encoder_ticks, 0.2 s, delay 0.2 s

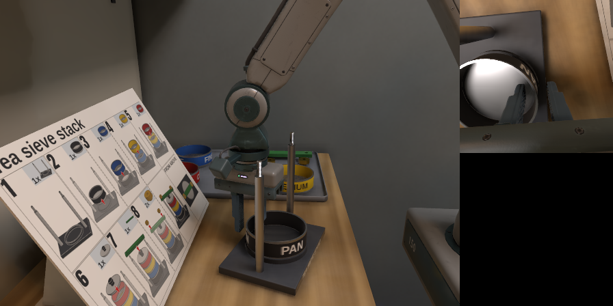R joints 15 24 11 124 -8 33 -69, 464 -34 43, 0 1 -100, 95 -32 0, 28. Torso joints 477. Base. Camera 406 553 397, 14 -93 -34, -99 -14 -3
2217,2317,2178,3462,1959,2419,1260,28,477,0,0,2048

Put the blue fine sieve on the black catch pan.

2224,2290,2179,3456,1972,2450,1265,28,477,0,0,2048
